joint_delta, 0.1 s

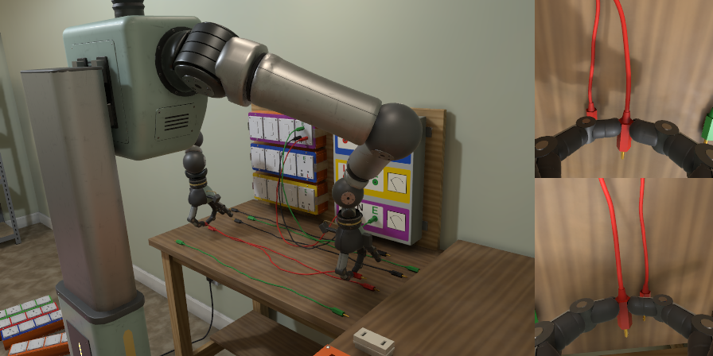R joints 50 57 -86 103 -59 -29 122, 421 -300 45, 9 1 -100, 99 7 9, 6, tips 0 -13 129, 23 96 134, 0 11 131, -23 96 135. L joints 74 55 -121 106 -46 -24 134, 408 304 43, 8 0 -100, -100 2 -8, 6, tips 0 14 129, 23 -96 135, 0 -10 131, -23 -95 135. Torso joints 893. Base. Camera -456 -908 626, 67 69 -28, 70 -71 -6

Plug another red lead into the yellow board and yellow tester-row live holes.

R535487504517446507456494t500506497i500493505m500490495r500495504 L517481518508459507536494t500493497i500502501m500511494r500497498 B500500500
